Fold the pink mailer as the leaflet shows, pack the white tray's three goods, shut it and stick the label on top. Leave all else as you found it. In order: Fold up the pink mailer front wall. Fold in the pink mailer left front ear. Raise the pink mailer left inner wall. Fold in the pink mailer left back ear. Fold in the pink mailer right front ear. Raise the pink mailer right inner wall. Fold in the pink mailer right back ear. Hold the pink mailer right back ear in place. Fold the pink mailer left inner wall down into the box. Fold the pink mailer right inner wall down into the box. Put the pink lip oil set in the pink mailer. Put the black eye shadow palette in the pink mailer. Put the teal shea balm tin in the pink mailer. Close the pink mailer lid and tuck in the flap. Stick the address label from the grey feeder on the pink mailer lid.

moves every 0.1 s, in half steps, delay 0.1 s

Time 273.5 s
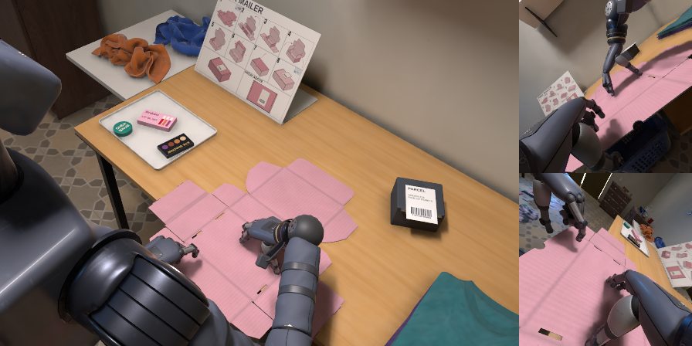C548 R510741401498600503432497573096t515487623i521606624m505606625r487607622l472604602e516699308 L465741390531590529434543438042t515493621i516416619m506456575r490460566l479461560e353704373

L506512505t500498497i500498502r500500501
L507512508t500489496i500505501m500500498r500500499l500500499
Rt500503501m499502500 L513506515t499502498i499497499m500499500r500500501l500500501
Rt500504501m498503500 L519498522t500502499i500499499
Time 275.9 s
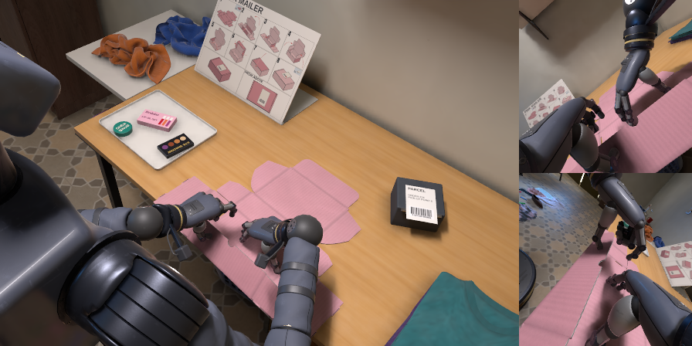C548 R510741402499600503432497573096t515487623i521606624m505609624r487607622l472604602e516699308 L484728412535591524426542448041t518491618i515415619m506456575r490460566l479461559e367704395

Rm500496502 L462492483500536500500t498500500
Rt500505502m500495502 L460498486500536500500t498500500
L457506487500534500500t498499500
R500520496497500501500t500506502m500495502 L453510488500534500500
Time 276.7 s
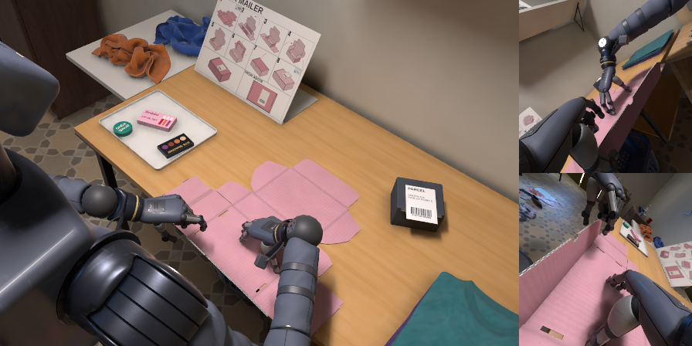C548 R510741402499600504432496574096t514487623i521606624m505608625r487607622l472604602e516699308 L466728405542590506410543488041t515491618i515415619m506456575r490460566l479461559e346685414

R502520495t501507502m499494501
hold
Rm499493501
Rt501507502
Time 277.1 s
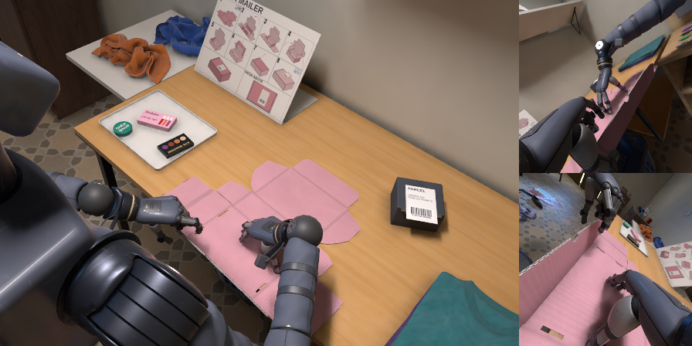C548 R510741402499600503432497573096t514487623i521606624m504608625r487607622l472604602e516699308 L465729405542591505410543491042t515492618i515415619m506456575r490460566l479461559e345684415

Rt501508502 L503502503
Rm500492502 L505502504
Rt502508502
Rt502509503
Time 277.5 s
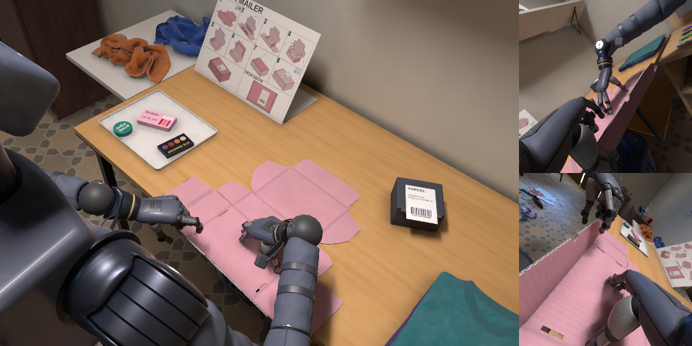C548 R510741402499600503432497573096t515486622i521606624m504608625r487607622l472604602e516699308 L465729405542591505410542491042t515492618i515415619m506456575r490460566l479461559e345684416

Rt502510503 L502502501
Rm499491502
Rt502510503 L497504507504506502500
Rt502511503 L489506519510516502500
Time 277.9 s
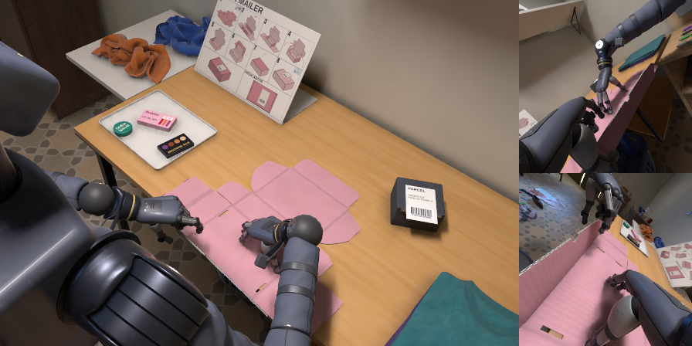C548 R510741402499600503432497573096t515487623i521606624m504608625r487607622l472604602e516699308 L465729405542591505410542493042t515492618i515415619m506456575r490460566l479461559e345683416

Rm500490502 L483508528514524502500
L482508529514526502500
Rm499489502 L482508531514526502500
Rm499489502 L482508531514524502500
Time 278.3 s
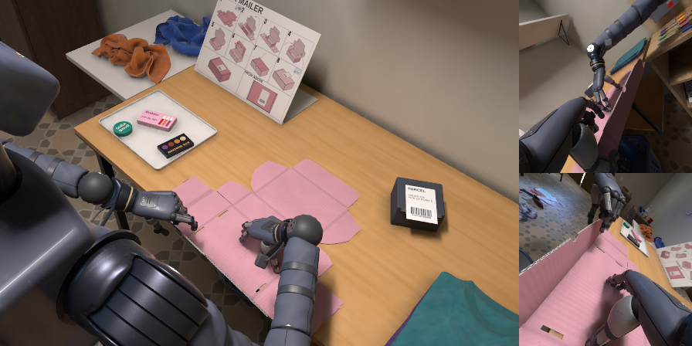C548 R510741402499600503432497573096t515487623i521606624m504608625r487607622l472604602e516699308 L461730410542591507409541511042t515492618i515415619m506456575r490460566l479461559e344675424

L496502533511524500500
Rm499488502 L522488534504524500500
L544480533502528501500
L553482524499532502500
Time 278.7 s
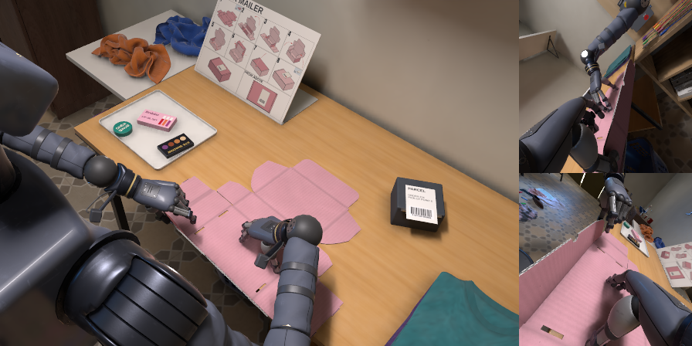C548 R510741402499600503432497573096t515487623i521606624m504608625r487607622l472604602e516699308 L462729417543590505414540530042t515492618i515415619m506456575r490460566l479461559e349663435

Rm500488502 L554484511499534502500t500499499
Rt503510502 L552486491499536502500t499498499
Rm500487502 L547488473501538503500
L539490456502534501500t498498499
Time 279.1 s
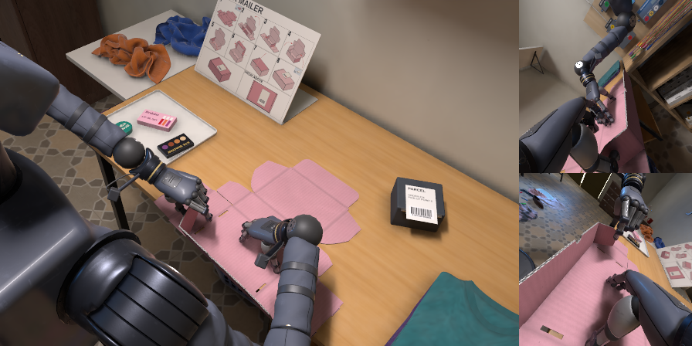C548 R510741402499600503432497573096t515487623i521606624m504608625r487607622l472604602e516699308 L473726417543590494424540552042t516493617i515415619m506456575r490460566l479461559e372646449

Rt502509502 L531496446500526500500
Rt502508502m499487502 L520504441499514502500
Rt501506501 L511510441499506502500
Rt501505501 L503514449
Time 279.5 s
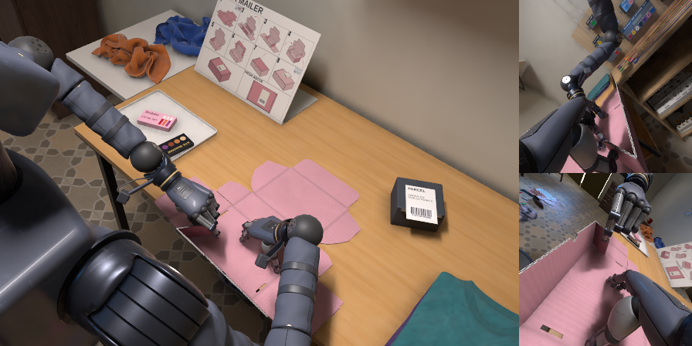C548 R510741402499600503432497573096t515487622i521606624m504605625r487607622l472604602e516699308 L479726403541591487434539564041t514491617i515415619m506456575r490460566l479461559e388642450

L502510477500496500500
L508492526500486500500t501500501
Rm499491502 L507474562498476499500
L492468567498470499500
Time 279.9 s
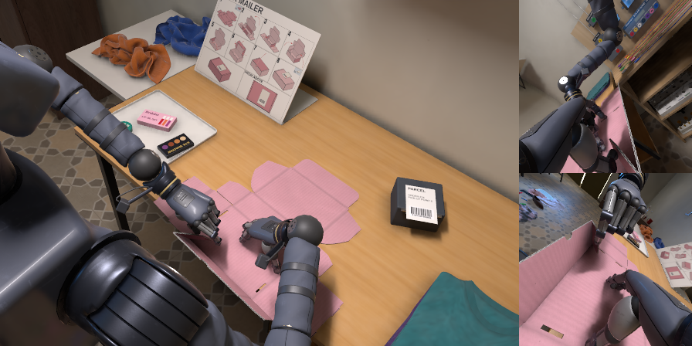C548 R510741402498600504432496573096t515487622i521606624m504602626r487607622l472604602e516699308 L480724406542590491428539557041t514492617i515415619m506456575r490460566l479461559e383645450

Rm499494502 L476474553500466500500t501500500
Rm499496502 L469482541500464500500
Rm499497502 L464494536496464498500
Rm499498501 L459508537492466494500
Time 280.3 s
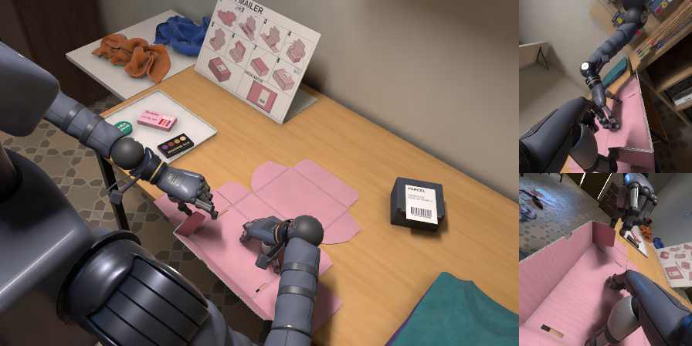C548 R510741402498600504432496573096t515488623i521606624m504602626r487607622l472604602e516699308 L474720415543590500417539539041t515492617i515415619m506456575r490460566l479461559e369649447

Rm499499501 L457522538486468492500
L455530537483470490500
Rm500500501 L455532537481472489500
Rm500501501 L455532537481472489500
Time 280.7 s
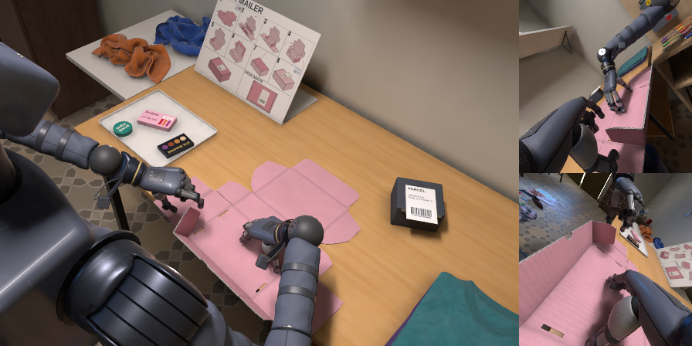C548 R510741401498600504432496573096t515488623i521606624m504602626r487607622l472604602e516699308 L463725423549587501413549511041t515492617i515415619m506456575r490460566l479461559e346664433

Rm500502500 L455532537481472489500
Rm499503500 L453534536479472488500
L453534536479472488500
Rm499504501 L455534537481472489500
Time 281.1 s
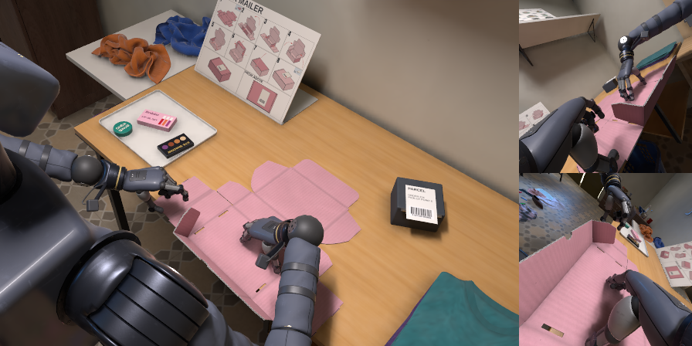C548 R511741401499600503432497573096t515489623i521606624m504603625r487607622l472604602e516699308 L454731430555583499417555488041t515492617i515415619m506456575r490460566l479461559e337670423

L462528531484476491500
Rm499505500 L479516517492486494500
Rm499506500
hold
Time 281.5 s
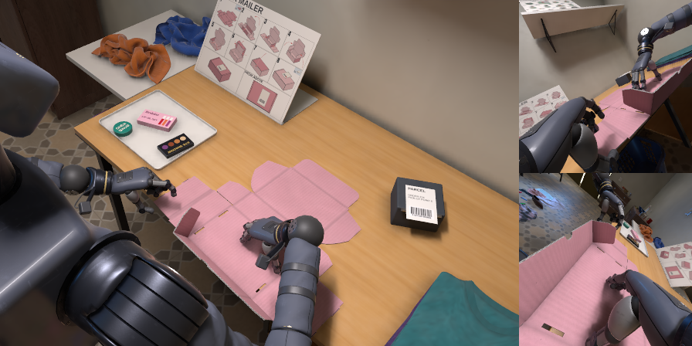C548 R511741401499600504432496573096t515489623i521606624m504603626r487607622l472604602e516699308 L447735434560580500423558472041t515492617i515415619m506456575r490460566l479461559e332675413

Rm499507500
Rm499507500
Rm499506500
Rm499506500
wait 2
Rm500502499
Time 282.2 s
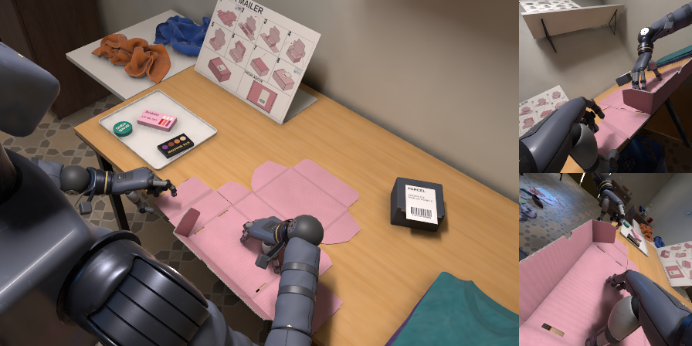C548 R511741401499600503432497573096t515489623i521606624m503609626r487607622l472604602e516699308 L447735435560580500423558472041t515492617i515415619m506456575r490460566l479461559e331675412

hold
Rm500499500
hold
Rt501503500m500498501
Rm500497501
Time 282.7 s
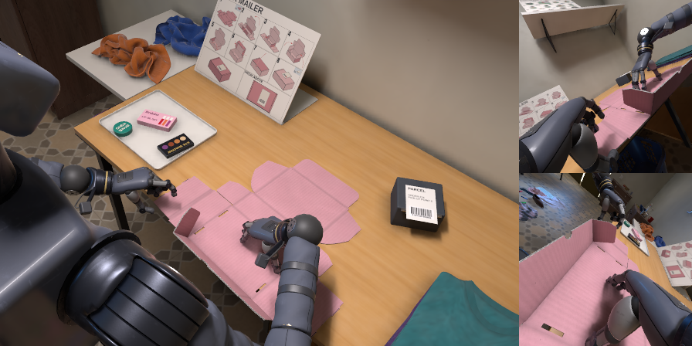C548 R511741401499600502432498573096t515489623i521606624m503610624r487607622l472604602e516699308 L447735435560580500423558472041t515492617i515415619m506456575r490460566l479461559e331675412

Rm501496501
Rt501504501m501495501
hold
Rm501495501
Rm501494502
hold
Rm501494502
Rm501493502
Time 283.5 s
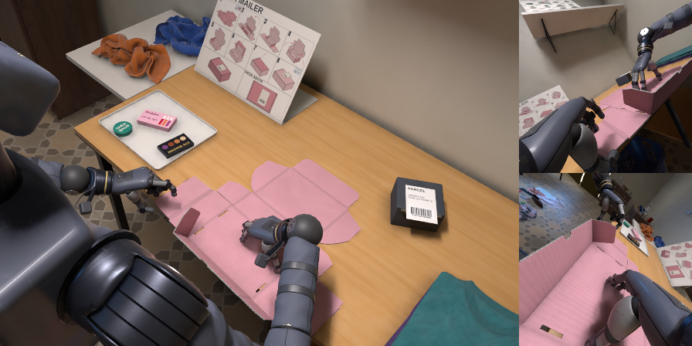C548 R510741402499600503432497573096t515487622i521606624m504609625r487607622l472604602e516699308 L447735435560580500423558472041t515492617i515415619m506456575r490460566l479461559e331675412

hold
Rt500505501m501492502
hold
Rm500491502
hold
hold
Rm501490502
hold
Rm501489502
hold
Rm501488502
hold
Rt500506501
Rm501488502
hold
Rt499506501m501488502
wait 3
Rm501489502
hold
Rm501491502
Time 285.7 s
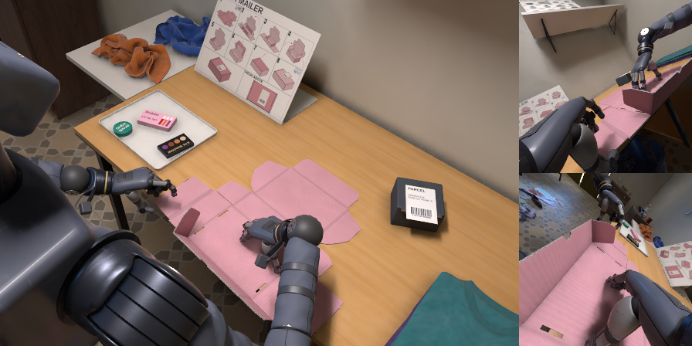C548 R510741402499600503432496574096t515487622i521606624m504604625r487607622l472604602e516699308 L447735435560580500423558472041t515492617i515415619m506456575r490460566l479461559e332675412

hold
Rm501494502
Rm501496502
Rm501497502
Rm501498501
Rm501499501
Rm501500501
Rm501501501
Rm501502501
hold
Rm500503501
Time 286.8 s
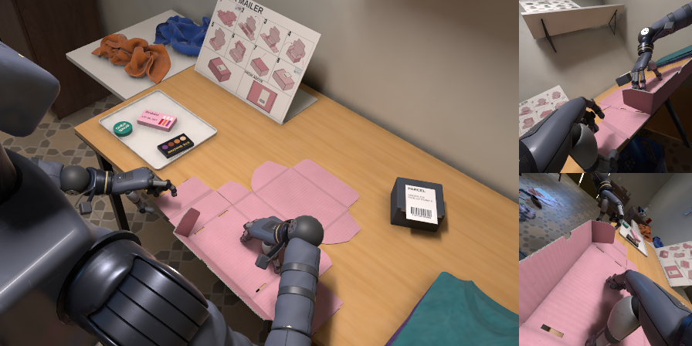C548 R511741401499600504433496574096t515488622i521606624m504603626r487607622l472604602e516699308 L447735434560580500423558472041t515492617i515415619m506456575r490460566l479461559e332675412

Rm500504500
Rm500505500
Rt499505501
Rm500506500
hold
Rm500507500
Rm500508500
hold
Rm500507499
hold
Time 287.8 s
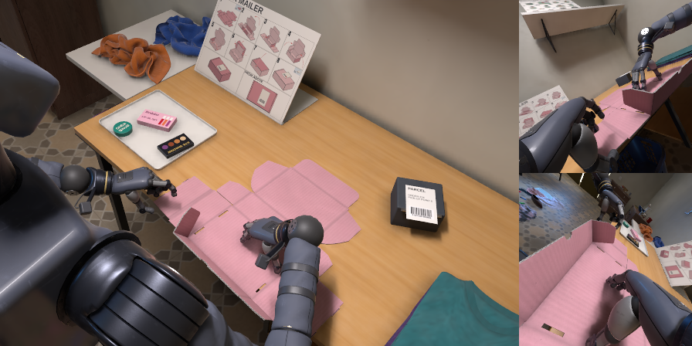C548 R511741401499600503432497574096t515489622i521606624m504608626r487607622l472604602e516699308 L447735434560580500423558472041t515492617i515415619m506456575r490460566l479461559e332675412

hold
Rm500502500
Rm500501500
Rm501500500
Rm500499500
Rt500505501
Rm500498501
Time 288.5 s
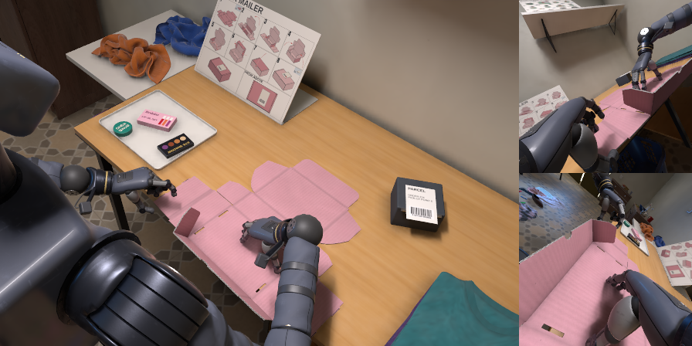C548 R511741401499600502432498573096t515488622i521606624m504609625r487607622l472604602e516699308 L447735435560580500423558472041t515492617i515415619m506456575r490460566l479461559e331675412

Rt500505501
Rm500497501
Rm500496502
hold
Rm500495502
Rt500505501
Rm500494501
hold
Rm500493501
Rt501505501m500493502
Rm500492502
hold
hold
Rm500491502
hold
Rm500490502
hold
hold
Rm500489502
hold
hold
Rm500488502
hold
hold
Rm500488502
Rm500487502
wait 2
R499520493497498501500 L499502497499498502500
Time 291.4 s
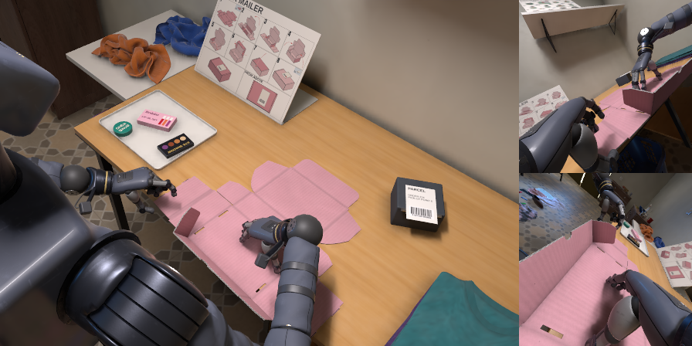C548 R510741402499600503432497573096t515487622i521606624m504607625r487607622l472604602e516699308 L447735435560580500423558472041t515492617i515415619m506456575r490460566l479461559e332675412

R497520492t500506501m500488502 L497502492
R496520489497496501500 L493502486500496500500
R494520489m502489502 L491500485
R492520488497496501500 L491500485500496500500
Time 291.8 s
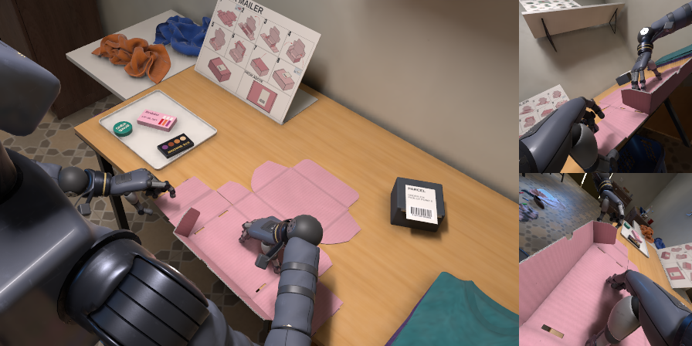C548 R510741401499600503431497572096t515487622i521606624m502605625r487607622l472604602e516699308 L446735433560580501423557471041t515492617i515415619m506456575r490460566l479461559e330676409

R491520487497494501500m503491502 L492500488500496500500
hold
R493520492495498502500t504505501m504494502
R494522493m504495502
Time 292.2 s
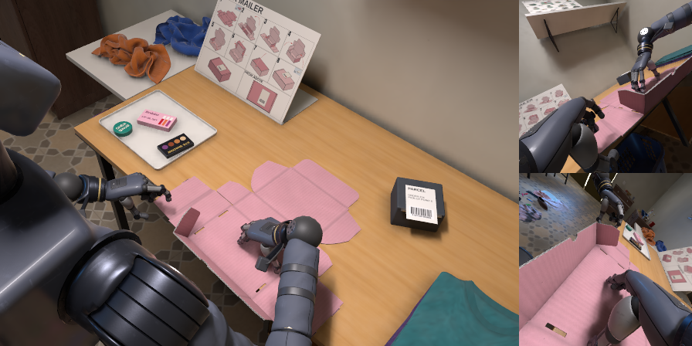C548 R509741400499600504429496570096t512488622i521606624m503601626r487607622l472604602e516699307 L444735430560580502424557469041t515492617i515415619m506456575r490460566l479461559e328677405

Rt505504501m503497501
Rt506504501m503499501
Rm502500501
Rt507503501m502501501
R494522493m502502501
Rm502503501
Rt508503501
Rm501505500
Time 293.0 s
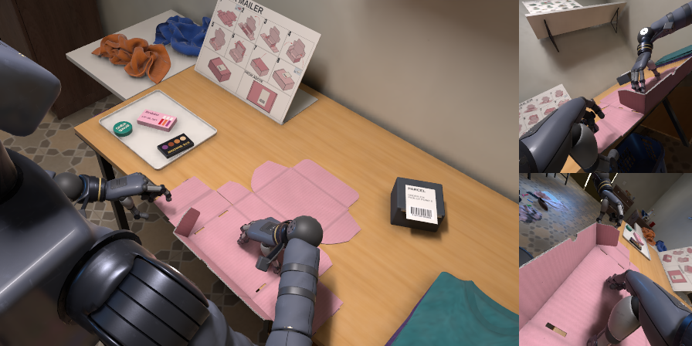C548 R510741400499600504429496570096t513490622i521606624m505602626r487607622l472604602e516699307 L444735430560580502424557469041t515492617i515415619m506456575r490460566l479461559e328677405

Rt508503501m501505500
Rm501506500
Rm501507500
Rt508502501m501508499
Rm500508499
Rm500506499
hold
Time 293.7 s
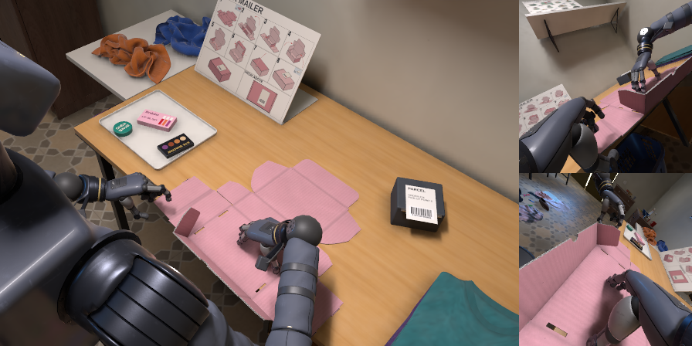C548 R509741400499600503429497570096t514489622i521606624m505607625r487607622l472604602e516699307 L444735430560580502424558469041t515492617i515415619m506456575r490460566l479461559e328677405

hold
Rm499503500
hold
Rm499502500
Rt507503501m499501501
hold
Rm499500501
hold
Rm499499500
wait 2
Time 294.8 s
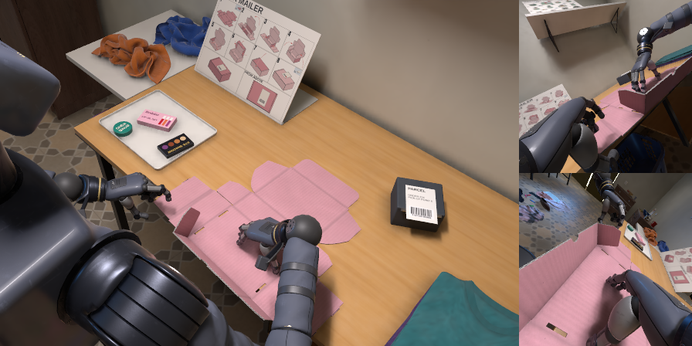C548 R509741400499600503428497570096t514489622i521606624m504608625r487607622l472604602e517698307 L444735430560580502424558469041t515492617i515415619m506456575r490460566l479461559e328677405

Rm499498501
hold
Rt507503501m499497501
hold
hold
Rt506504501m499496501
hold
hold
Rm499496502
Rm499495502
hold
hold
Rm499494501
hold
hold
Rt506504501
Rm499493502
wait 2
Rm500493502
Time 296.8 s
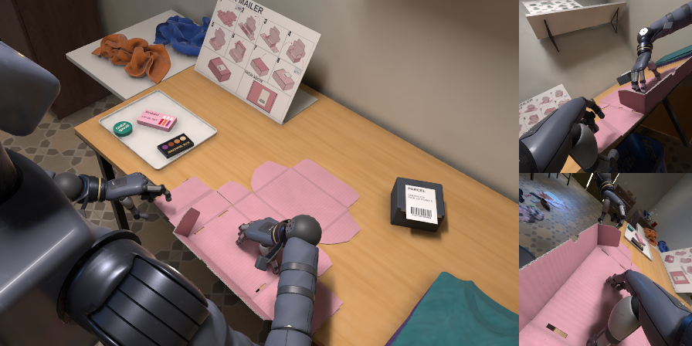C548 R509741400499600503428497570096t513488622i521606624m504608625r487607622l472604602e516699307 L444735430560580502424558469041t515492617i515415619m506456575r490460566l479461559e328677405

hold
Rm500492501
hold
hold
hold
Rm500492502
Rm500491502
hold
hold
hold
hold
Rm500490502
hold
hold
hold
hold
hold
Rm500489502
hold
hold
hold
hold
hold
hold
hold
Rm500488502
hold
hold
Rt505505501
hold
Rm500489502
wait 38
R502520495 L516518507500502500500
